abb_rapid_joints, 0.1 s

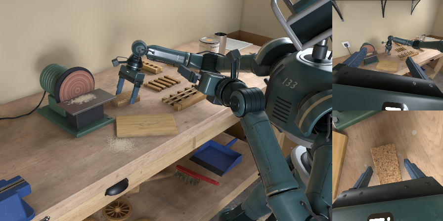R joints 60 46 -38 61 -111 88 -36, 603 -412 25, 28 21 -94, 61 -79 1, 88. L joints 53 57 -23 136 -83 41 -15, 370 75 333, 37 -93 -7, -89 -33 -31, 110. Torso joints 360. Camera 511 986 711, -5 -88 -47, -100 4 3
T_ROB_R: MoveAbsJ [60.2,46.3,-37.7,61.2,-111.2,87.5,-35.5], vmax, fine, tool0;
T_ROB_R: g_MoveTo 88.3;
T_ROB_L: MoveAbsJ [52.5,57.4,-23.1,136.4,-82.8,41.1,-15.0], vmax, fine, tool0;
T_ROB_L: g_MoveTo 110.0;
Set_torso [359.7];

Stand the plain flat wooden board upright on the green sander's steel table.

T_ROB_R: MoveAbsJ [60.5,47.4,-35.4,66.9,-112.1,91.6,-29.7], vmax, fine, tool0;
T_ROB_R: g_MoveTo 80.3;
T_ROB_L: MoveAbsJ [52.1,57.5,-23.0,136.5,-82.7,40.9,-15.3], vmax, fine, tool0;
Set_torso [361.1];
